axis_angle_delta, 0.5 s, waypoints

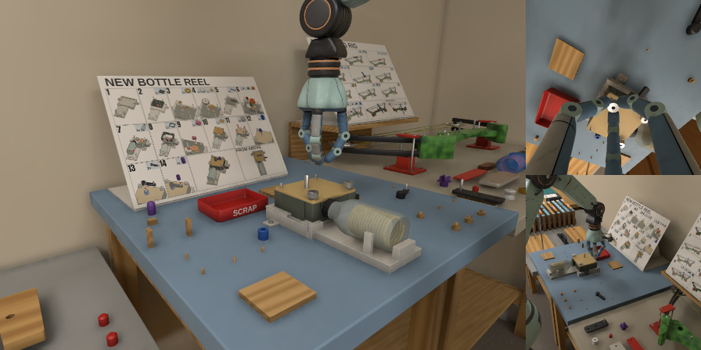R 424 132 106, 1 0 -100, -100 -1 -1, 13, tips 0 -14 147, 13 8 146, -12 7 147. Base. Camera -22 610 243, 77 -58 -26, -60 -80 -1

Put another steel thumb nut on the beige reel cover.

position: -0.1 1.0 -1.1; rotation: 0.04 0.07 1.00 5.8; gripper: 0.0; thumb: 0.0 0.5 -0.2; index: -0.5 -0.3 -0.3; middle: 0.6 -0.4 -0.3
base: 0.0 0.0 0.0
